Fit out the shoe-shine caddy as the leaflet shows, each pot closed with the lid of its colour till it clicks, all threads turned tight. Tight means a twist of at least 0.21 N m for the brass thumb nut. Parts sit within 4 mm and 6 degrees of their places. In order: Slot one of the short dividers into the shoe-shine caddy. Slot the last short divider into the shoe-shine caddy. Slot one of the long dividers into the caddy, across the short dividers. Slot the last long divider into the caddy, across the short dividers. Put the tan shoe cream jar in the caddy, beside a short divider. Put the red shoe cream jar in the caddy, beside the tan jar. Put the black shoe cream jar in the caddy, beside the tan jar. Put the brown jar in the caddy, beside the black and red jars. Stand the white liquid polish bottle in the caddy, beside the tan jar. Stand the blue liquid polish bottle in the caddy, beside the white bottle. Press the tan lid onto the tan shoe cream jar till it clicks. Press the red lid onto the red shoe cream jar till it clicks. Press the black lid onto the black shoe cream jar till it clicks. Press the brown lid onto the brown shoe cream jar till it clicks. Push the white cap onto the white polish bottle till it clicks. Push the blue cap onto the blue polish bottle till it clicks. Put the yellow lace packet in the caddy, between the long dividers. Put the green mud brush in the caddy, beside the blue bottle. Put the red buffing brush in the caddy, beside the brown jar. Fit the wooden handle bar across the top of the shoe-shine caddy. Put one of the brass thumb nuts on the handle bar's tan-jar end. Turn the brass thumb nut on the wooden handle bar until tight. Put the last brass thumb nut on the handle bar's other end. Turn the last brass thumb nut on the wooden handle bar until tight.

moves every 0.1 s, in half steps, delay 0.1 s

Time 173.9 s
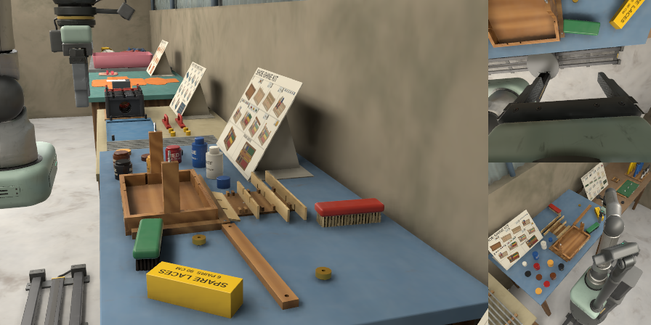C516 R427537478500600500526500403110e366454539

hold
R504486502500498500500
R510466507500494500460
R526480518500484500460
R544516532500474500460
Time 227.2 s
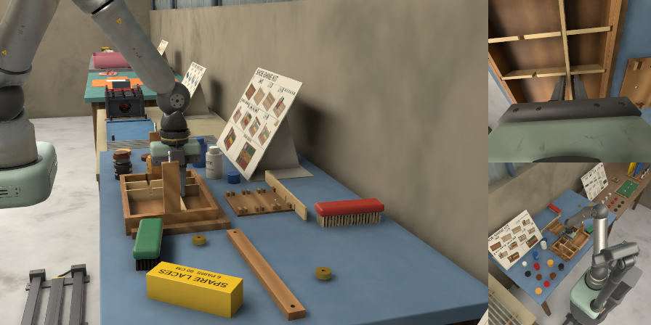C516 R460604535499600500597501526016e405475521

R508436501500500500506
R523422501
R550440503
R579478506e538530487
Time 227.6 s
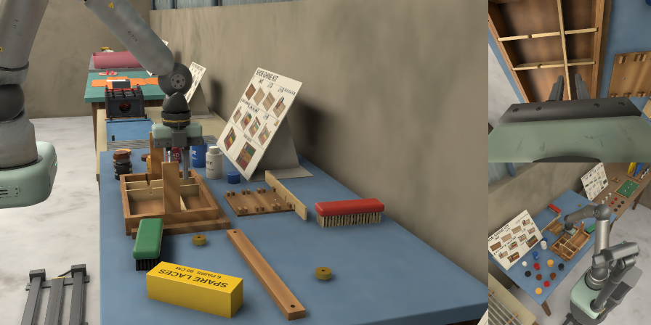C516 R462591535500600499597501526022e399470522

R599508509
R604518510
R603518511
R603518508
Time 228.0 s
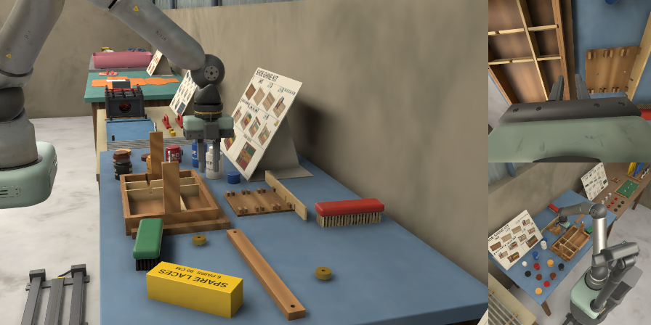C516 R482590537499600500597501526022e411479520

R602518507500500497500
R603518508
R602516509
R596516509
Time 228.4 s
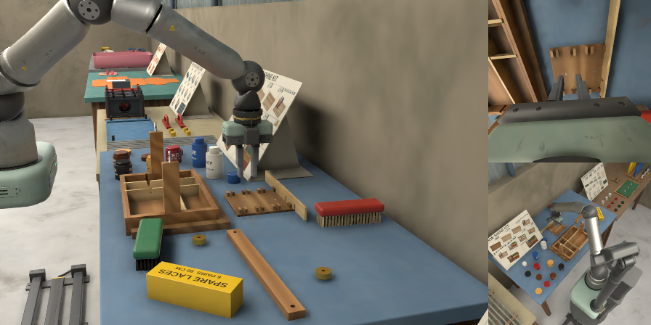C516 R505593539499600500597501526022e426494523

R578514507
R554510505
R534504502
R520502500
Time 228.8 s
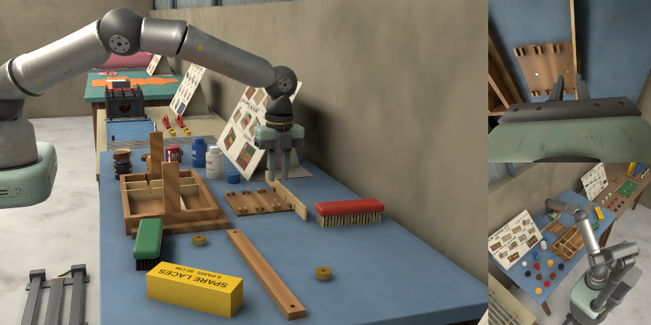C516 R522596541499600500597501526022e437510529

hold
R503500500
hold
hold
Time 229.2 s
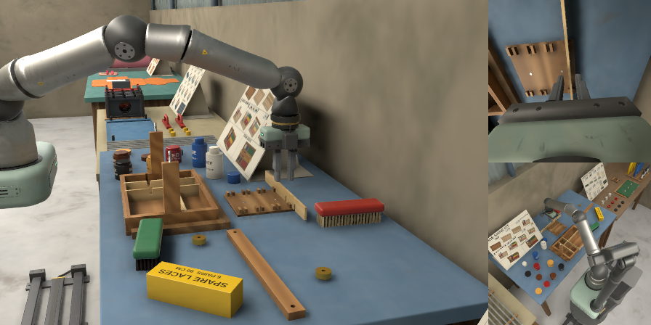C516 R525596541500600500597500526022e438512530

hold
R499518498
R499536498
R500536500
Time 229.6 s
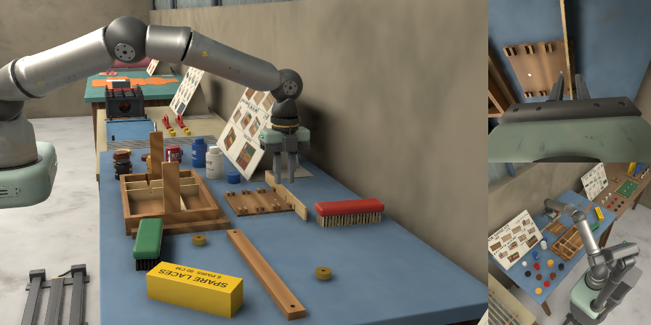C516 R525599541500600500597500526022e439513530

R501524502
R500514500
R499510498
hold
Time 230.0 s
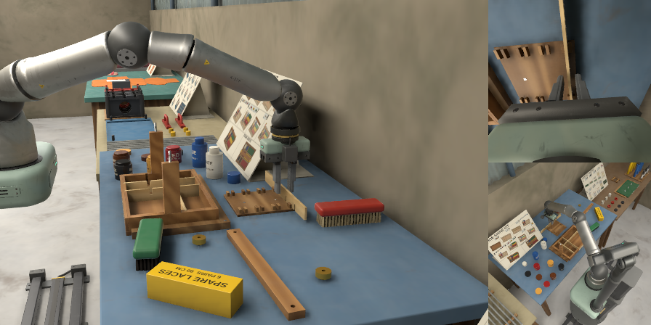C516 R525604541500600500597500526022e440516530

R500502500
hold
hold
R500500500500500500478
hold
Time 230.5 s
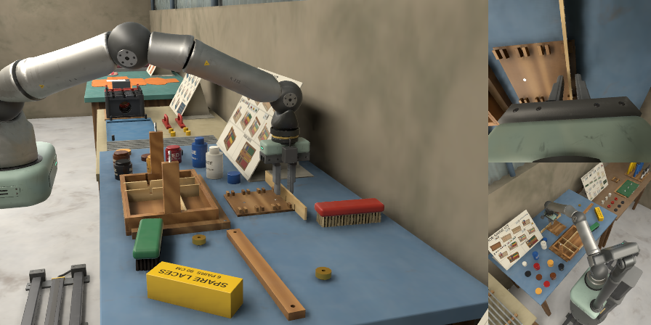C516 R525605541500600500597500526022e440516530

hold
hold
R500494500
R500472500
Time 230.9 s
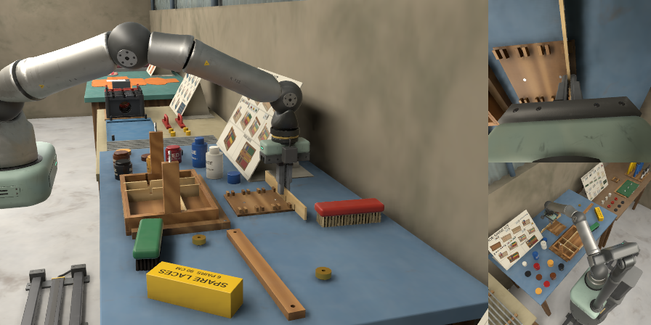C516 R525604541500600500597500526004e440516530

R496448501500504500500
R484436499501516502500
R476438498500528503500
R469454495500532503500
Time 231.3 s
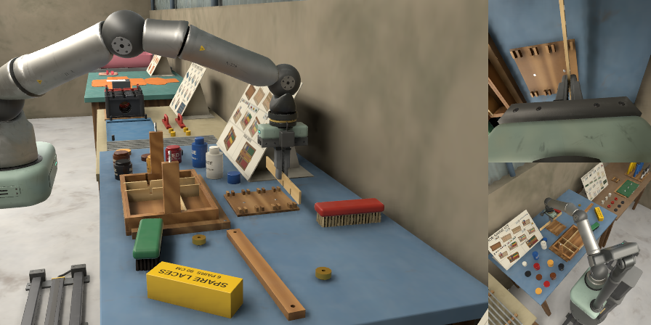C516 R522593540500600500598500517004e437510530

R468470497500534503500e477462489
R469478495500536503500
R468478497501536502500
R466478498501536502500
